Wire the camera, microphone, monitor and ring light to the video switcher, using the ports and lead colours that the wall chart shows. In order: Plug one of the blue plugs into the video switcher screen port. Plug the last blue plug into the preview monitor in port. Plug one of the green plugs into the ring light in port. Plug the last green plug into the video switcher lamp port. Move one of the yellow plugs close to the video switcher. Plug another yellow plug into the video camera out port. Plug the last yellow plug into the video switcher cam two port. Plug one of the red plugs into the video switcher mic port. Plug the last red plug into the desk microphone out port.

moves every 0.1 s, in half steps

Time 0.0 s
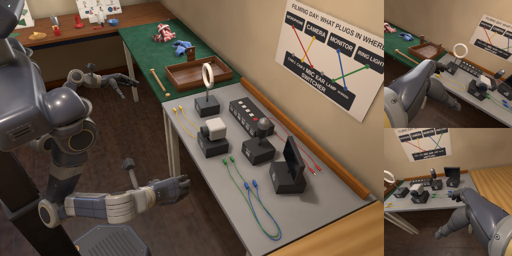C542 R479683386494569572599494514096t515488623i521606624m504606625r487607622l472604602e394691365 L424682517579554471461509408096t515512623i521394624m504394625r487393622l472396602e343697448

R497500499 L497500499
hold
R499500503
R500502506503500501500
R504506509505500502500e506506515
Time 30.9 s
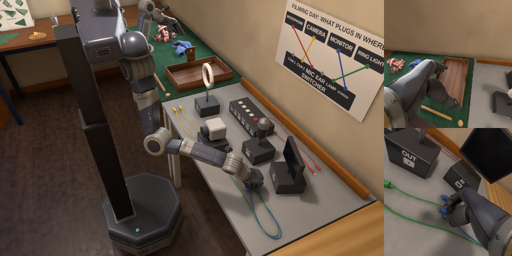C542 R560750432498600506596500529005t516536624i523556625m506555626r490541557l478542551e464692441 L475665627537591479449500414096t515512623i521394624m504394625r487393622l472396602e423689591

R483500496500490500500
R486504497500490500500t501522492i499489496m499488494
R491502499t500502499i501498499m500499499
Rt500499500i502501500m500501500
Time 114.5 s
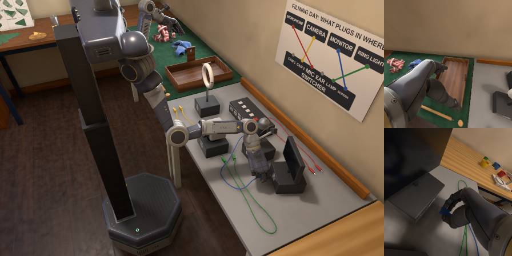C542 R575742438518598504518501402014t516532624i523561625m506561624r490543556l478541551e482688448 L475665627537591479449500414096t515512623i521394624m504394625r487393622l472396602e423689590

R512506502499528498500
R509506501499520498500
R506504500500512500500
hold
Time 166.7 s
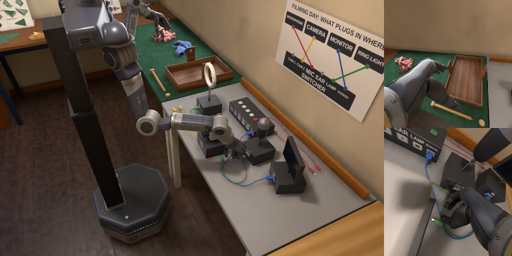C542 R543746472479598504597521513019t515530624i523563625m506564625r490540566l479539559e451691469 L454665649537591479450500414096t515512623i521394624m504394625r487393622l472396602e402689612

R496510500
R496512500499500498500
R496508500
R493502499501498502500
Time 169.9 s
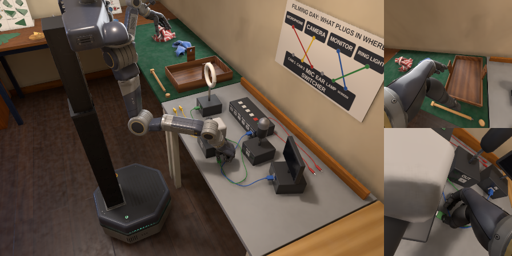C542 R533749470481598504597518517019t515530625i523563625m506564625r490540566l479539559e442695474 L454665649537591479450500414096t515512623i521394624m504394625r487393622l472396602e402689612

R488500498501500497500
R488500498500500496500
R488502498500502496500
R488504498502502495500t500500499
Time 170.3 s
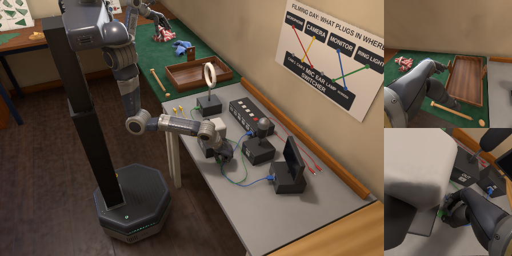C542 R531750470484599504598515516019t515530625i523563625m506564625r490540566l479539559e438696476 L454665649537591479450500414096t515512623i521394624m504394625r487393622l472396602e402689612

R488504498501500493500
R488506498503500486500
R489506500504500477500
R489506500504502472500
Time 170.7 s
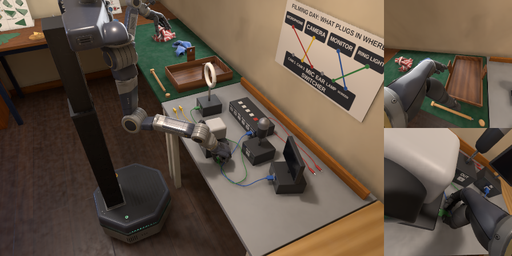C542 R530750470495600506599504516018t515531624i523563625m506564625r490540566l479539559e433697481 L454665649537591479450500414096t515512623i521394624m504394625r487393622l472396602e402689612

R489508500504502472500t501499501
R493510499504502483500
Rt501498501
hold
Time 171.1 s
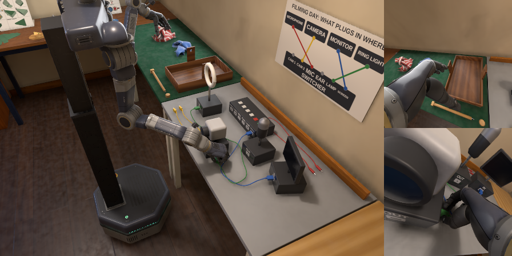C542 R529750469508599508599491514020t514529624i523563625m506564625r490540566l479539559e428697486 L454665649537591479450500414096t515512623i521394624m504394625r487393622l472396602e402689612

Rt501500500
hold
Rt501502500
Rt500503500
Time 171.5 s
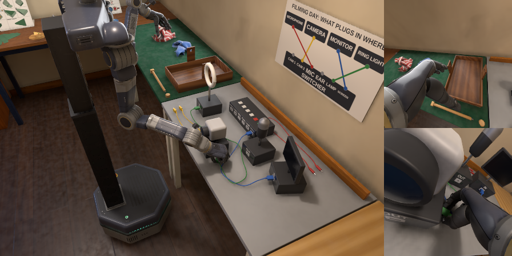C542 R529751469508599508599491515022t515528625i523564625m506564625r490540566l479539559e428697486 L454665649537591479450500414096t515512623i521394624m504394625r487393622l472396602e402689612

R498500501499498503500
R498496501497492514500t500503500
R497492499496490521500i501500501m500499500
R494494496497494514500t500503499
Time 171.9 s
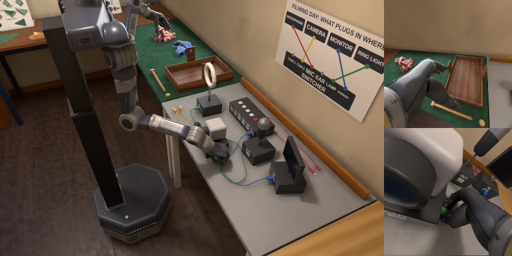C542 R528750470498600506598500519021t515529625i524564626m506565626r490540566l479539559e431697482 L454665649537591479450500414096t515512623i521394624m504394625r487393622l472396602e402689612

R492500497
R493502499500500496500i500499499m500498499
R495502498503502490500
R495502498504502488500i499499499m500497499
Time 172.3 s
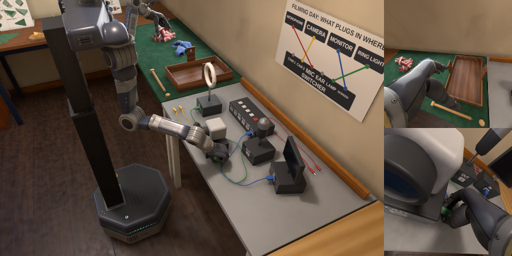C542 R527751469500600507598499520020t515530624i524564625m506565626r490540566l479539559e430697483 L454665649537591479450500414096t515512623i521394624m504394625r487393622l472396602e402689612

R496502500503500486500
R497502499m500497499
hold
hold
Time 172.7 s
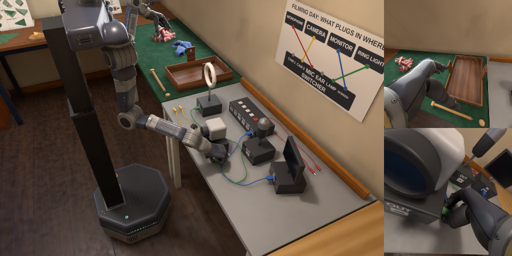C542 R527751469506599508598493519019t516530624i524564625m506564625r490540566l479539559e428697486 L454665649537591479450500414096t515512623i521394624m504394625r487393622l472396602e402689612

hold
hold
R502502499502502504500
R504504500504504509500i500499500
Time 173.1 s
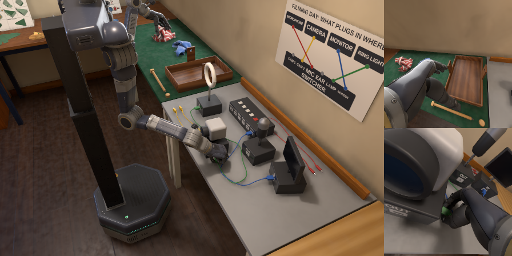C542 R527751469504600509598495518019t516530624i523564625m506564625r490540566l479539559e429697485 L454665649537591479450500414096t515512623i521394624m504394625r487393622l472396602e402689612

R504506500503502512500
R503508501499500509500t499502499
R500506500498500505500
R498506501
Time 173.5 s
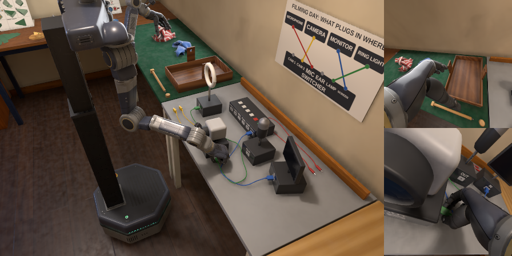C542 R528752469498600509598500518019t515529624i524563625m506562624r490540566l479539559e431697482 L454665649537591479450500414096t515512623i521394624m504394625r487393622l472396602e402689612

Rt499503500m499500500
Rm500501501
Rt500501500i500496500m500502501
Ri500499500
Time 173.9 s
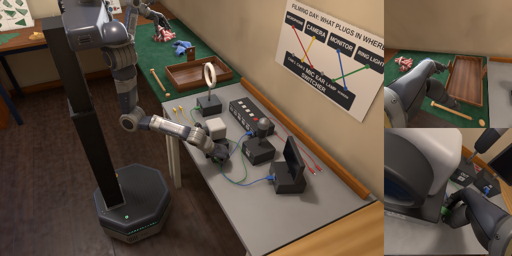C542 R528752469498600508598500518018t515529624i524563626m506563624r490540566l479539559e431697482 L454665649537591479450500414096t515512623i521394624m504394625r487393622l472396602e402689612

Rt501515496i499493498m500495499r500500499l500500499
Rt503530488i498487495m499488495r500500497l500500497
Rt505540480i497481492m499482492
Rt505538481r500500497
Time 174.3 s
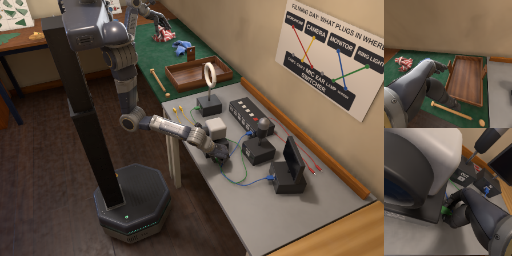C542 R528752469498600508598500518014t515533623i523562625m506562624r490540563l479539557e431697482 L454665649537591479450500414096t515512623i521394624m504394625r487393622l472396602e402689612

Ri497480491m499482491r500500497l501501498
Rl501501498
Rr500500497l501501498
Ri497480492l500500498
Rr500501497l500500498
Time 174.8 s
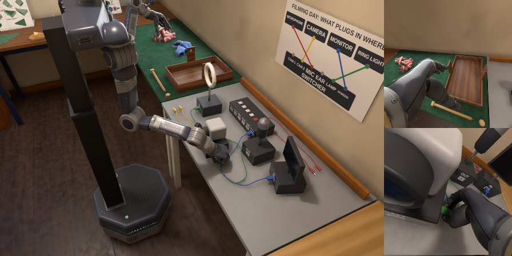C542 R528752469498600509598500518014t515533624i523562625m505562624r490540560l479540554e431697482 L454665649537591479450500414096t515512623i521394624m504394625r487393622l472396602e402689612

hold
R496502500501500502500r500501498l500501498
R496498500
R497488499
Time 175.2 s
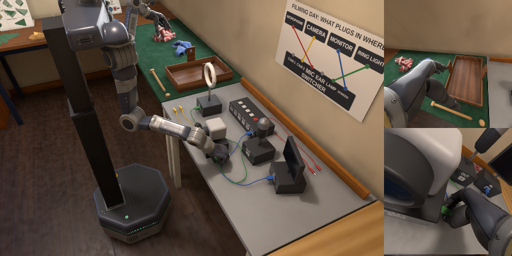C542 R528752469498600509598501518014t515533624i523562625m505562624r490541557l479541552e431697482 L454665649537591479450500414096t515512623i521394624m504394625r487393622l472396602e402689612

R500474500r499501499l500501499
R506460498500504500500
R513450495501510502500
R523442493501516502500
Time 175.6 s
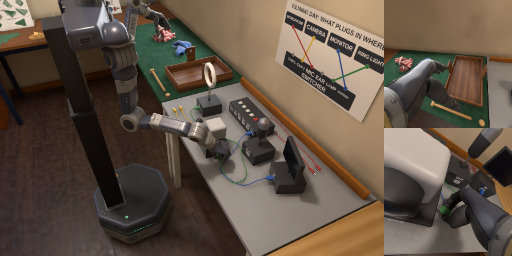C542 R529744469497600509599501514014t515533624i523562625m505562624r490542556l478542551e432697481 L454665649537591479450500414096t515512623i521394624m504394625r487393622l472396602e402689612

R531440492501522502500e523494471
R537438489500528504500
R538440487500530504500t504536482r500501499
R537448489501526502500
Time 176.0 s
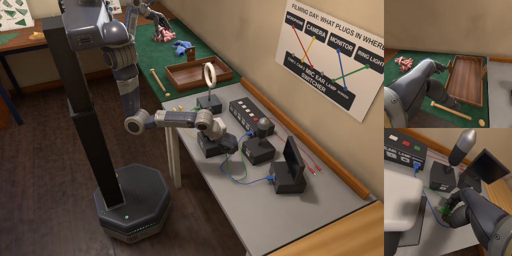C542 R537731467497599510600504494014t515533624i523562625m505562624r490542556l478542551e439695475 L454665648537591479450500414096t515512623i521394624m504394625r487393622l472396602e402689612

R529458491501522502500
R519470494501516502500
R512480497501510502500
R504490498
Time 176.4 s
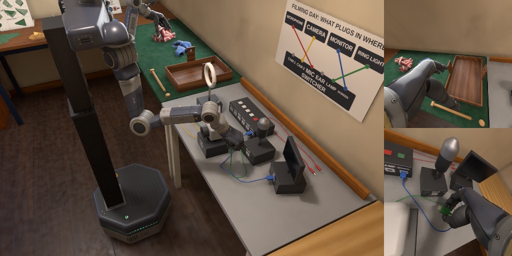C542 R543724465496599511598506482014t515533624i523562625m505562624r490543555l478542551e445694471 L454665649537591479450500414096t515512623i521394624m504394625r487393622l472396602e402689612

hold
hold
B504499500
B513495500
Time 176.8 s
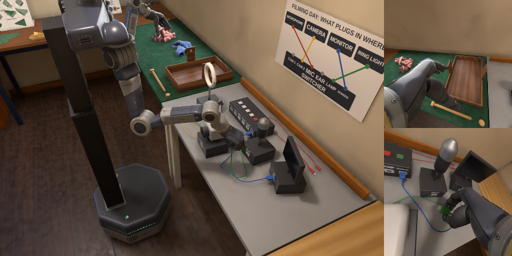C542 R543723465496599511598506481014t515533624i523562625m505562624r490543555l478542551e445694471 L454665649537591479450500414096t515512623i521394624m504394625r487393622l472396602e403689612

R502500499 B522491500
B523490500
Rt503536482i498479491 B515493500
hold
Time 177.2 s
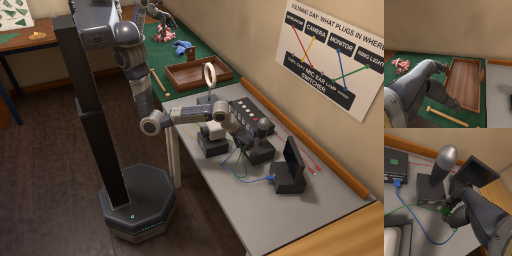C542 R554724466495599511598506481014t515533623i523562625m505562624r490543555l478542551e455694472 L466666649536591479450500414096t515512623i521394624m504394625r487393622l472396602e412689613

hold
Rt505536482i495479491m501481491
Rt508528487i495485494m501487495r500501500
Rt509524490i496488496m499489496
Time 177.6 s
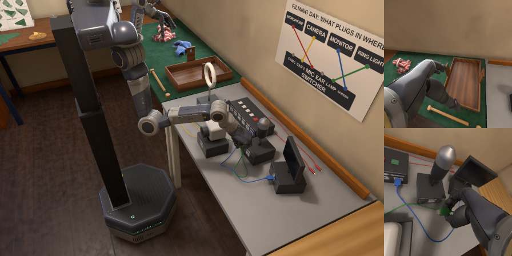C542 R551723465497599511598505481005t508538622i524557624m508559623r490543555l478542551e454694472 L462665649537590479450501414096t515512623i521394624m504394625r487393622l472396602e412689612

hold
Ri498488496m499488495
hold
hold
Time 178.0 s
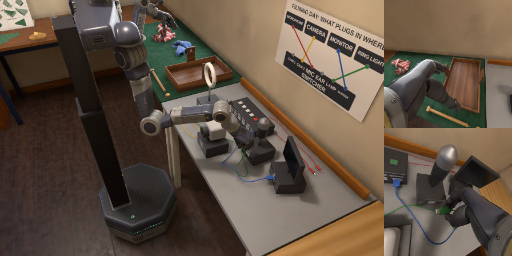C542 R553724466496599511598506481004t510540622i524559625m506558624r490543556l478542551e455694472 L464665649536591479450500414096t515512623i521394624m504394625r487393622l472396602e412689613

L494498500
R499498503t508523490i497485494m499488494
R501500508500504500500
R500498515500510500500
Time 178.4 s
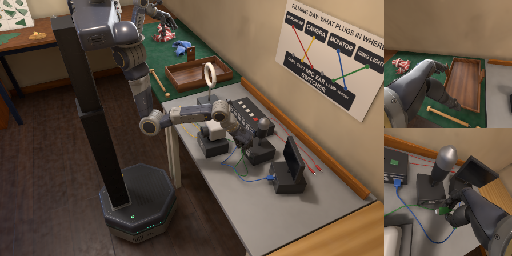C542 R552723466496599511598506480005t509539622i526560626m507558624r490543556l478542551e455694472 L464665649537591479450500414096t515512623i521394624m504394625r487393622l472396602e412689613

R496496528502518499500
R494492539503526497500
R493492551503532497500
R495494556501536497500t510528488i495482493m499486494
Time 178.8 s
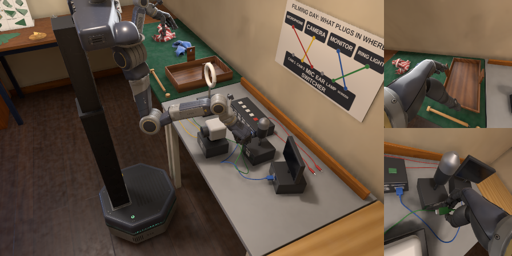C542 R552722475500599513593505462006t508538622i526561626m507558624r490543556l478542551e453695476 L464665649537591479450500414096t515512623i521394624m504394625r487393622l472396602e412689613

R496494558502536499500t511532485i494480492m499484492
R497494555504534498500t512535482i494478491m498482491
R498494548503532497500t512536480i494476490m497482490
R499494539501526497500t512533482m496486492
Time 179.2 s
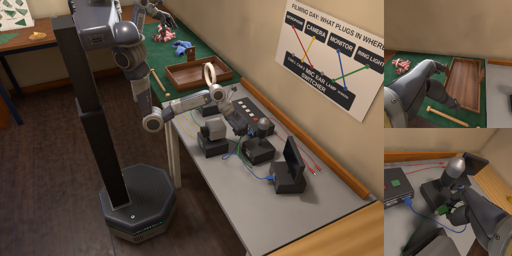C542 R552721487505599514580504440000t510547620i522548621m509556624r490543556l478542551e455695479 L464665649537591479450500414096t515512623i521394624m504394625r487393622l472396602e412689613

R498496527502518499500t509524488i498492497m496485493
R498498516503510501500t507517492i499498500m500485493
R499498507500504500500t507517491i499496499
Rt506518490i499494497m500484492
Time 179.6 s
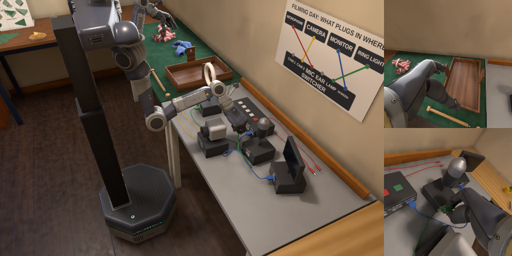C542 R552721491507599514574504433000t512552619i521546621m506556625r490543556l478542551e457694479 L464665649537591479450500414096t515512623i521394624m504394625r487393622l472396602e412689613

Rt506519489
Ri498493497
R498500496t504514493i498496498m495485492r500500499
R499502492t504508497i499498500m496488494
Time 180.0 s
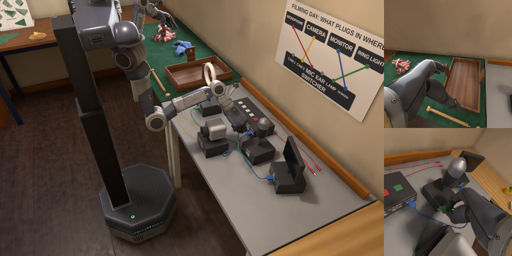C542 R552721491507599514574504433000t513552619i521546622m509557626r490543556l478542551e457694479 L464665649537591479450500414096t515512623i521394624m504394625r487393622l472396602e412689613

R500504485499500503500
R502506473t505510496m498488494
R505508464496498502500t505511495i499496498m498487493
R505510455494498502500r500500501
